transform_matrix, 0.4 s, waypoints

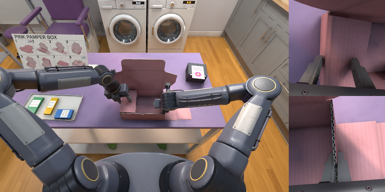R 448 -108 18, 44 -1 -90, -1 -100 0, 2. L 440 106 81, 7 -28 -96, -2 -96 27, 50. Base. Head 0 55. Camera 42 1 693, 57 0 -82, 0 -100 0
right matrix: 0.896 -0.007 0.444 0.448 -0.004 -1.000 -0.007 -0.108 0.444 0.004 -0.896 0.018; gripper: 0.002
left matrix: 0.997 -0.023 0.075 0.440 -0.002 -0.961 -0.276 0.106 0.078 0.275 -0.958 0.081; gripper: 0.050
base: 0.000 0.000 0.000
head: -0.002 0.960

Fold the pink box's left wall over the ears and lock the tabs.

right matrix: 0.900 -0.002 0.437 0.449 -0.001 -1.000 -0.004 -0.107 0.437 0.003 -0.900 0.009; gripper: 0.000
left matrix: 0.934 -0.005 0.358 0.447 -0.003 -1.000 -0.004 0.104 0.358 0.003 -0.934 0.054; gripper: 0.043
head: 0.001 0.958
